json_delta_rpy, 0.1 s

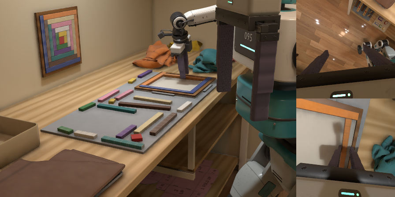R 157 -616 38, -18 -22 -96, -59 -76 28, 30. L 370 450 301, 0 0 -100, 0 -100 0, 128. Base. Camera 620 998 507, -17 -93 -33, -98 19 -2

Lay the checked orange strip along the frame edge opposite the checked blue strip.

{"right": {"position": {"x": -3.5, "y": -4.6, "z": -0.1}}}
